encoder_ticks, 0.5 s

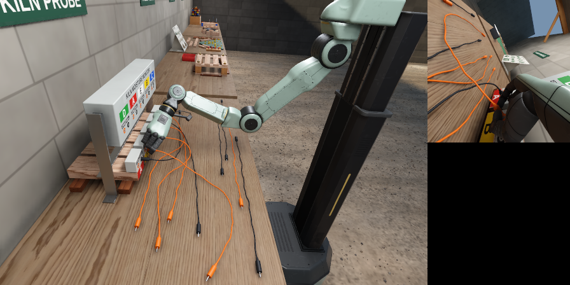R joints 0 35 78 48 -84 -92, 760 162 75, 47 18 -87, -3 98 19, 1, tips 24 41 129, 25 68 130, 8 54 76, -13 52 68. Torso joints 610. Base. Camera 535 939 622, -3 -85 -53, -100 0 6
2049,2446,2931,2589,1093,1006,1,24,41,129,25,68,130,8,54,76,-13,52,68,610,0,0,2048

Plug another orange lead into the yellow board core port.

2049,2460,2905,2590,1101,998,0,26,67,114,30,45,114,8,54,76,-13,52,68,610,0,0,2048
